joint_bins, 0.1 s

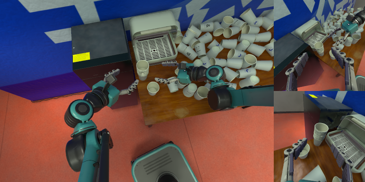R joints 20 57 164 54 65 107, 655 -205 156, 65 55 -53, 65 -76 1, 85. L joints -2 37 146 51 62 111, 644 -15 284, 45 -70 -56, -84 -54 0, 84. Torso joints 220. Camera 389 30 813, 32 -11 -94, -43 -90 -4

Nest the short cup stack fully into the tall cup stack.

done
